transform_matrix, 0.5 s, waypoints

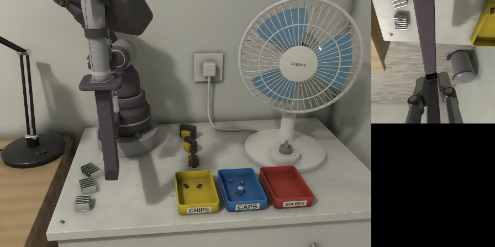R -12 -226 993, 8 -46 -88, 94 33 -8, 13. Camera 84 -866 1263, 8 89 -44, 100 -9 0
matrix: -0.327 0.941 0.083 -0.012 0.825 0.328 -0.461 -0.226 -0.461 -0.082 -0.883 0.993; gripper: 0.013

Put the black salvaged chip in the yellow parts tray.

matrix: 0.192 0.974 -0.121 0.080 0.875 -0.226 -0.428 -0.229 -0.444 -0.024 -0.896 0.967; gripper: 0.011
